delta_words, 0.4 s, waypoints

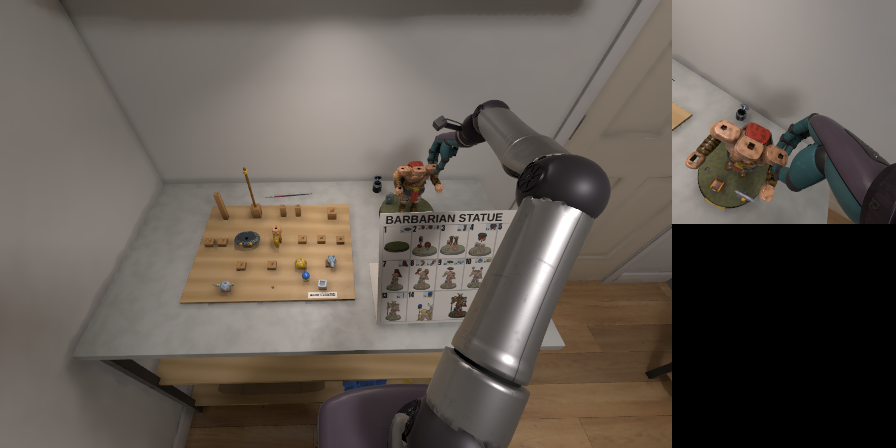R 296 557 723, -15 98 -8, -8 7 99, 19, tips 14 28 124, 22 63 125, 6 61 125, -10 43 56, -22 42 51. Base. Camera 760, 0 75 66, 100 0 0

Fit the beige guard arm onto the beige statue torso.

R down 6 close 15t504524492i499484494m500491496r500500500l500500500 B500500500
